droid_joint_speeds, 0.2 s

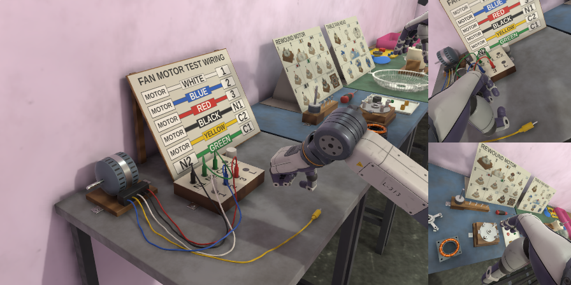R joints 101 15 -86 104 -115 93 -92, 519 43 1073, 0 0 -100, 100 0 0, 96, tips 15 -12 123, 21 106 124, 4 106 125, -13 107 122, -28 104 102. L joints -34 22 71 119 64 -82 1, 239 571 881, 17 -23 -96, -84 -54 -2, 12, tips 17 -28 107, 17 -67 108, 6 -43 74, -9 -40 66, -21 -39 59. Torso joints 679. Camera -381 954 1326, 86 -27 -43, -30 -95 0

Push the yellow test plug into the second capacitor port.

[0.00, 0.00, 0.00, 0.00, 0.00, 0.00, 0.00, 0.00, 0.000, 0.000, 0.000, 0.000, 0.000, 0.000, 0.000, 0.000, 0.000, 0.000, 0.000, 0.000, 0.000, 0.000, 0.000, -0.03, -0.38, 0.20, -0.30, 0.58, 0.03, -0.42, 0.87, 0.000, 0.000, 0.000, 0.000, 0.000, 0.000, 0.000, 0.000, 0.000, 0.000, 0.000, 0.000, 0.000, 0.000, 0.000, 0.000]
